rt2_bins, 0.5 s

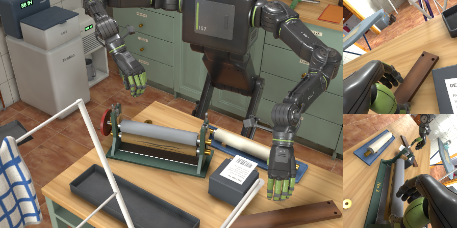R 517 -122 210, 11 -2 -99, 16 99 0, 38, tips 15 21 124, 21 74 125, 4 74 125, -13 75 122, -28 77 109. L 649 421 95, 0 2 -100, -96 -27 -1, 43, tips 15 -17 125, 21 -75 125, 4 -75 125, -12 -77 122, -27 -79 109. Base. Camera 1567 558 1011, -72 -37 -59, -45 89 0

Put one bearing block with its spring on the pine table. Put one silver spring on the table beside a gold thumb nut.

0 184 113 125 125 112 186 153 128 128 128 128 128 128 128 128 128 128 128 128 128 128 128 108 80 152 128 126 56 155 128 124 128 128 128 128 128 128 128 128 128 128 128 128 128 128 128 128
